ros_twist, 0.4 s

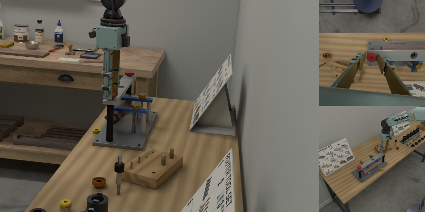R 707 -235 1063, 0 0 -100, 52 85 0, 49. Camera 386 -1909 1558, 28 91 -30, 96 -27 6

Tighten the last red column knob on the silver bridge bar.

twist: {linear: {x: 0.000, y: 0.000, z: -0.001}, angular: {x: 0.00, y: 0.00, z: 0.02}}
gripper: {position: 0.000}
